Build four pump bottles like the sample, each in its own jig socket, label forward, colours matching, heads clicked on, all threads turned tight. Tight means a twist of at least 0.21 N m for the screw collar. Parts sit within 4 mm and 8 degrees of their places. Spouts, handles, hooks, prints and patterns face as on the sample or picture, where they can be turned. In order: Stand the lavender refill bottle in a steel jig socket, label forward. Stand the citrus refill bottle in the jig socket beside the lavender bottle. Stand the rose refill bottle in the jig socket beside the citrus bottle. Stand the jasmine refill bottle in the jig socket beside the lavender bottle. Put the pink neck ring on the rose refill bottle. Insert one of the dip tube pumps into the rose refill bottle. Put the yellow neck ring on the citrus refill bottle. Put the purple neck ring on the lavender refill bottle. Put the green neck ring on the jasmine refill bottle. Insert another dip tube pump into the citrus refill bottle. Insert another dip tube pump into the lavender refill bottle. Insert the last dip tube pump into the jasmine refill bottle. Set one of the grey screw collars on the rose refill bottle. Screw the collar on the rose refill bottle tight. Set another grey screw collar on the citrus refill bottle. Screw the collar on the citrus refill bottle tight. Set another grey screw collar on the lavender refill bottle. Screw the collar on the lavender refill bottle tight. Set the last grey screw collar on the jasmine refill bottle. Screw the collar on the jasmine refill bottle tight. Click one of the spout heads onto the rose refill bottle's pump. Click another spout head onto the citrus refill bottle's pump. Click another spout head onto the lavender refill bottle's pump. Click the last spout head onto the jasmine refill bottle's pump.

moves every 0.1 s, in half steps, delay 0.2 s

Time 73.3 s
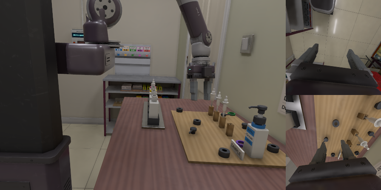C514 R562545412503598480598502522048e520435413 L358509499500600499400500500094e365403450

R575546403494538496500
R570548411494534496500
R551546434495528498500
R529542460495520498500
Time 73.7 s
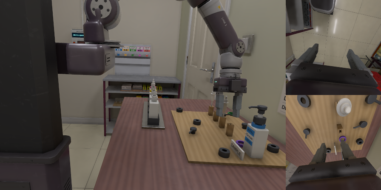C514 R581555389496597476599502490048e533451403 L358509499500600499400500500094e365403450

R511526480497510497500
hold
hold
R498500501499500498500
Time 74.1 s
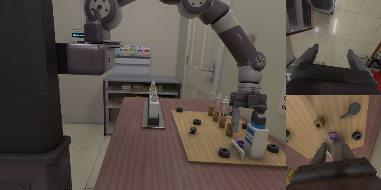C514 R585561384494597475598501481048e536459400 L358509499500600499400500500094e365403450

hold
hold
R499508498
R499520498
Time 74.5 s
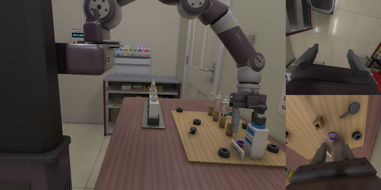C514 R585561384495597475598500480048e536459400 L358509499500600499400500500094e365403450

R499528498
R498532501
R498530501
R499520498
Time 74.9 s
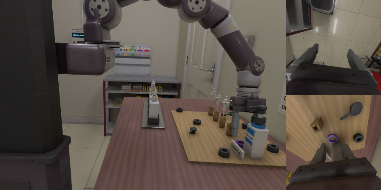C514 R585566384495597475598500480048e537464400 L358509499500600499400500500094e365403450

R499512498
R497508499
hold
hold
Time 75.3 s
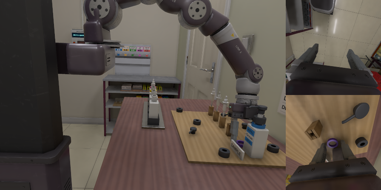C514 R585571384495597475598500481048e538468400 L358509499500600499400500500094e365403450

R497498499500500500480
hold
hold
hold
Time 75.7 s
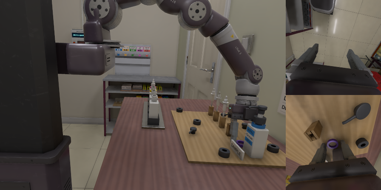C514 R585571384495597475598500481034e538468400 L358509499500600499400500500094e365403450

hold
R498498501500500500493
R498498501500500500504
hold
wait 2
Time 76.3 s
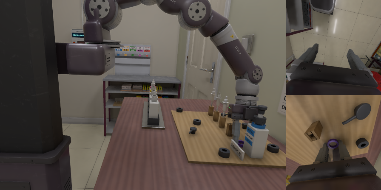C514 R585571384495597475598500481034e538468401 L358509499500600499400500500094e365403450

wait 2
Re514486498 Le500500500
Re523478497 Le500500500
R499498498e523478497 Le502500499
Re521482498 Le502500499
Re519484499 Le502500499
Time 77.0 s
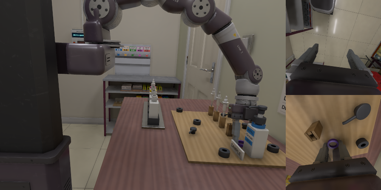C514 R585571384495597475598500481034e541464400 L358509499500600499400500500094e365403450

R497496499
R496476501503488501500e506466498 Le502500499
R493448505505474502500
R477420522511450506500
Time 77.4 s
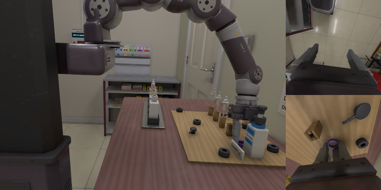C514 R585570384495597475599501484034e544459400 L358509499500600499400500500094e365403450

R454404542515428509500
R431408560515416509500
R418424574515414509500
R410440582514412507500
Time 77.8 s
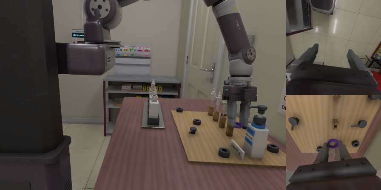C514 R576551392502599483595504532034e537436402 L358509499500600499400500500094e365403450

R407452585512410504500
R403464586512410502500
R400470590511412500500
R398476591509410496500
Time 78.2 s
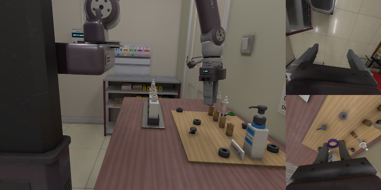C514 R554540413508600496548500588034e525419410 L358509499500600499400500500094e365403450

R398480591508410493500e465462553 Le500502500
R397486591506410489500e462472561
R396494594506412487500
R399500586503416486500
